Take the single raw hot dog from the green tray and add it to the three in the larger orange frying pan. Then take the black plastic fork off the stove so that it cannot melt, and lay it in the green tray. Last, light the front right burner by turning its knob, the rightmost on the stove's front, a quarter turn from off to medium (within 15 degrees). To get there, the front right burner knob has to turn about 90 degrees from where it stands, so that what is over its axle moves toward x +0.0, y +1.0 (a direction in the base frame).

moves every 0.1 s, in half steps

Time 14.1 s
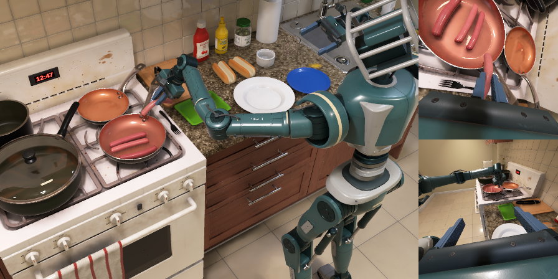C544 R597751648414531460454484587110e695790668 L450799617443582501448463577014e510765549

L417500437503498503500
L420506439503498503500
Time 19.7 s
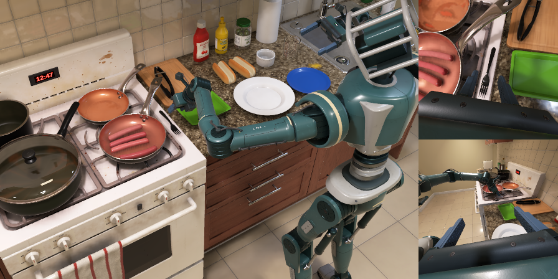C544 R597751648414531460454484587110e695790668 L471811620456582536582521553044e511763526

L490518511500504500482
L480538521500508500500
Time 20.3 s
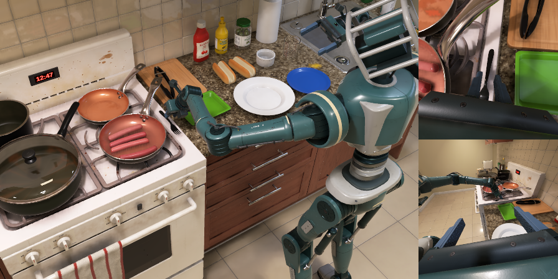C544 R597751648414531460454484587110e695790668 L465825627459582540586521546026e511768534

L492534508500502500500
L494530508500502500474
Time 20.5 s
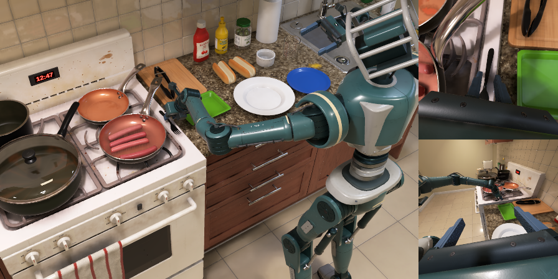C544 R597751648414531460454484587110e695790668 L464828628459582540586521546026e511769536

L497522505
hold
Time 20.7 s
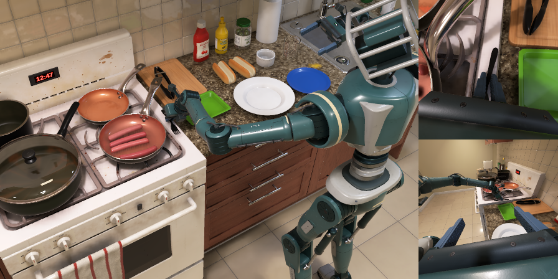C544 R597751648414531460454484587110e695790668 L463831629459582540587521545009e511770537

L500502500
hold
hold
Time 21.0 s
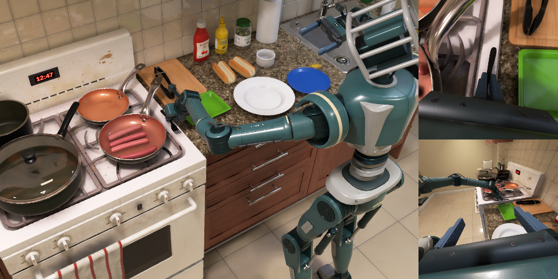C544 R597751648414531460454484587110e695790668 L464831629459582540587521545007e511770537

L507478503500498500500
L516456508500494500500
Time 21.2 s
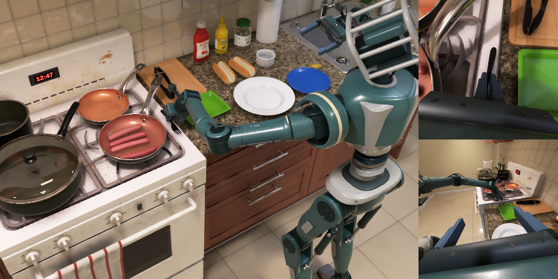C544 R597751648414531460454484587110e695790668 L464829629459582540586521546007e511770537

L527448518500482500500
L539460526500470500500
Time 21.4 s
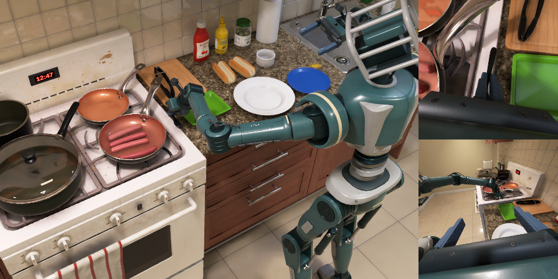C544 R597751648414531460454484587110e695790668 L467823630457582537584521551007e511768538

L544480529500464500500
L543496527500462500500
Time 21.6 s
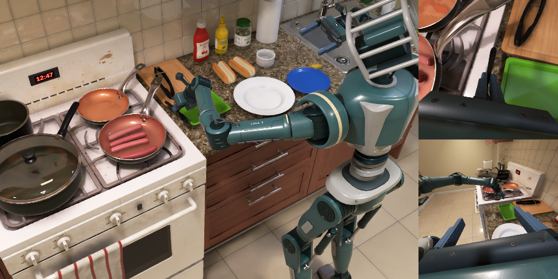C544 R597751648414531460454484587110e695790668 L472821634452582531576521561007e511769542

L543502525500462500500
L543502525500462502500
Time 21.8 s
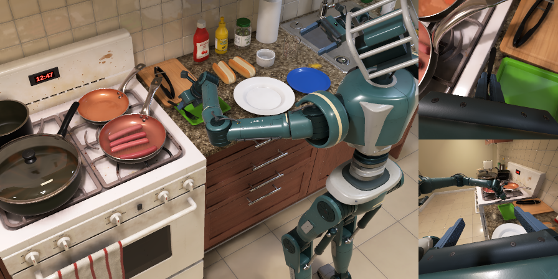C544 R597751648414531460454484587110e695790668 L476821636448582524567521572007e512770548

L543502525500462500500
L542502523500462500500
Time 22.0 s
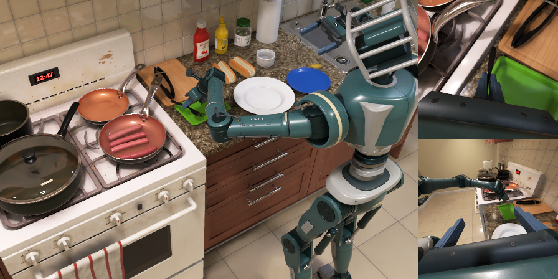C544 R597751648414531460454484587110e695790668 L481821639445582517556521580007e513772554

L542502523500462500500
L545502524500462500500
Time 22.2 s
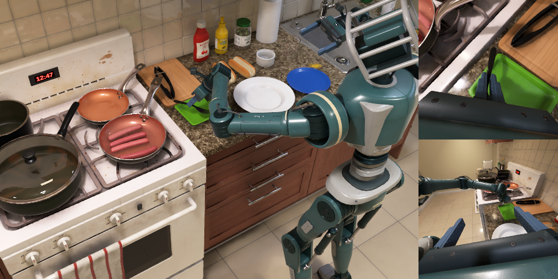C544 R597751648414531460454484587110e695790668 L486821641443582509543521588007e515773561

L545504524500462500500
L545506524500462500500e531502569
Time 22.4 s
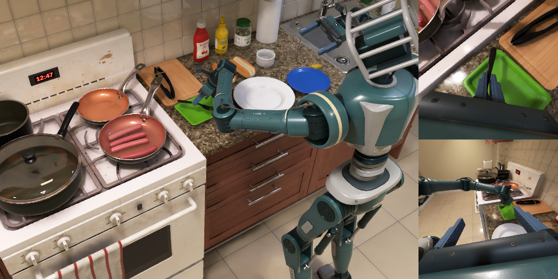C544 R597751648414531460454484587110e695790668 L489821644443582503534521592007e518774568

L545508524500462500500e532492566
L544508522500464500500e534488564
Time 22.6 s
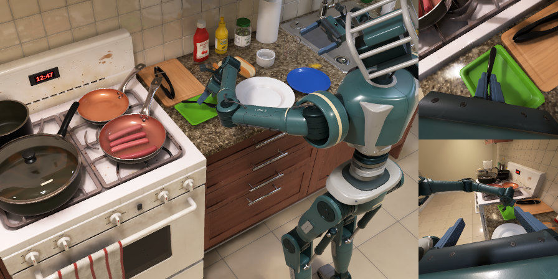C544 R597751648414531460454484587110e695790668 L494822646443582494520521596007e522773576

L537510516500470500500e529488551
L526506512500480500500e521488536
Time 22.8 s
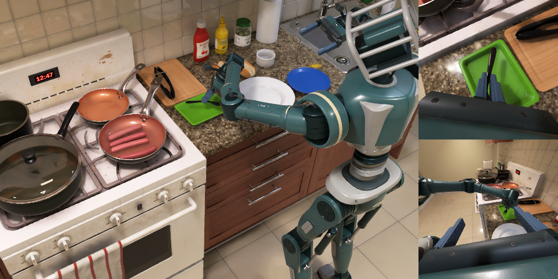C544 R597751648414531460454484587110e695790668 L499823649444582485505521598007e525772582

L512504507500490498500e511490520
Le504496507
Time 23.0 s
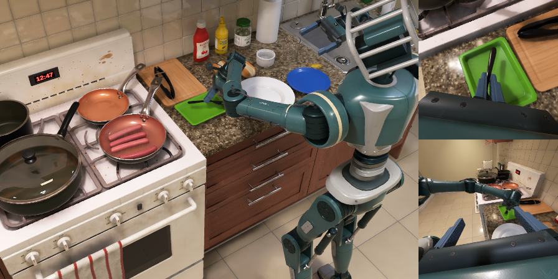C544 R597751648414531460454484587110e695790668 L501824650445582482500521598007e526771584

hold
hold
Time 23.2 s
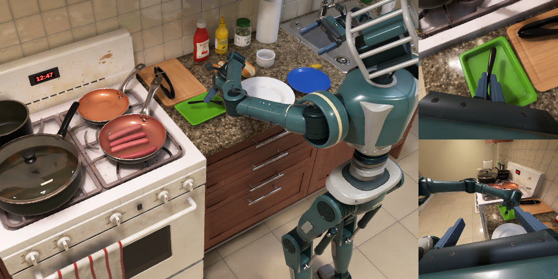C544 R597751648414531460454484587110e695790668 L501824650446582482500521598007e526771584

hold
L486514503500498500500
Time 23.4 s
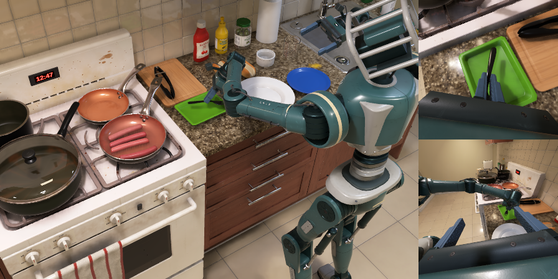C544 R597751648414531460454484587110e695790668 L501824650446582483500521598007e526771584

L473528506500496500500
L469538509500496500500
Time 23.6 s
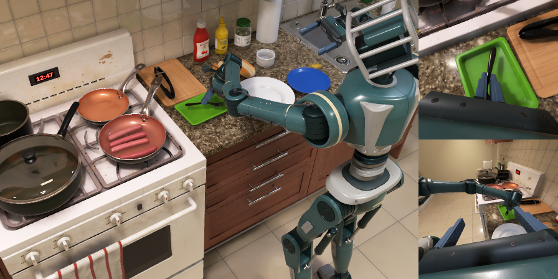C544 R597751648414531460454484587110e695790668 L497828651446582481498521598007e528772586

L475540508500496502500
L485536506
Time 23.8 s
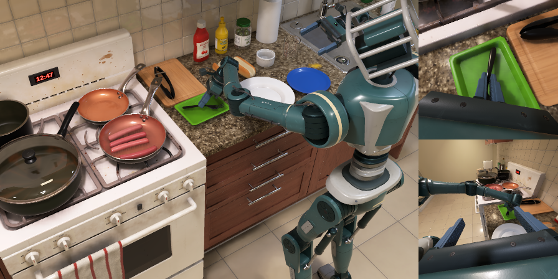C544 R597751648414531460454484587110e695790668 L495832651446582480496521598007e530773588

L493528504500500500514
hold
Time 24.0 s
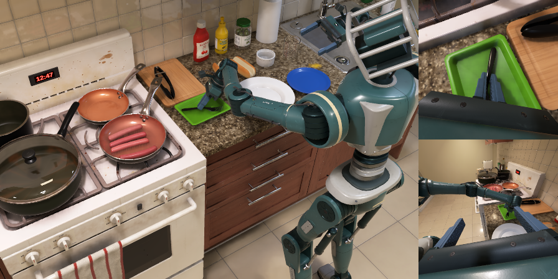C544 R597751648414531460454484587110e695790668 L494835652446582480497521598013e531774589

L500502500
hold
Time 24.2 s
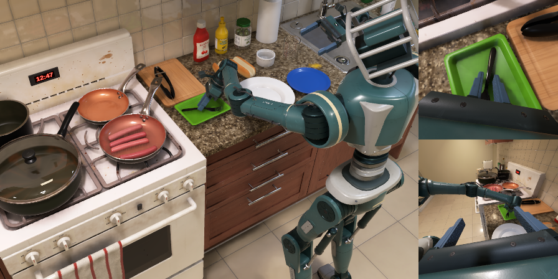C544 R597751648414531460454484587110e695790668 L494835652446582480497521598021e532775589

L500498500
hold
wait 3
